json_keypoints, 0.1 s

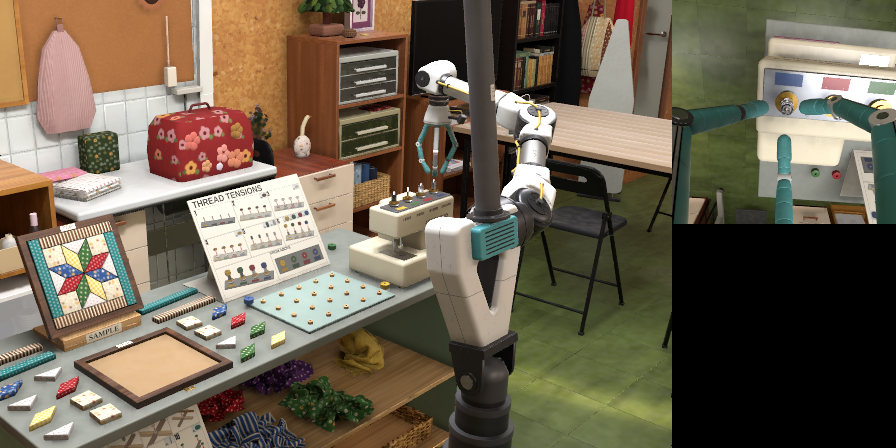R 596 -571 1060, 0 0 -100, 41 91 0, 36, tips 0 -24 199, 21 12 199, -21 12 199. Base. Camera -893 1388 1717, 66 -68 -32, -71 -70 1
{"arm": {"points": [595.6, -570.9, 1179.9, 584.2, -596.4, 1060.0, 607.3, -545.7, 1059.9], "thumb": [0.0, -24.2, 199.3], "index": [21.4, 11.9, 199.2], "middle": [-20.7, 12.3, 199.2]}, "base": [0.0, 0.0, 0.000]}

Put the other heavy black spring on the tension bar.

{"arm": {"points": [595.9, -569.3, 1205.4, 584.2, -595.3, 1085.5, 607.5, -543.9, 1085.4], "thumb": [0.0, -24.3, 199.2], "index": [21.3, 11.7, 199.3], "middle": [-20.7, 12.4, 199.1]}, "base": [0.0, -0.1, 0.000]}
